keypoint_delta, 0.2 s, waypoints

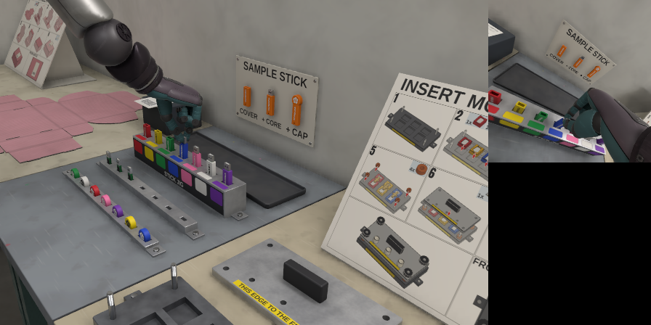R -116 346 869, 7 100 6, 85 -9 51, 0, tips 14 41 124, 16 54 126, 7 45 63, -10 43 56, -22 42 51. Base. Camera 447, 0 42 91, 100 -1 0

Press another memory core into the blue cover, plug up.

R499497500500501499500501499t505530485i506470484m500500500r500500500l500500500 B500500500
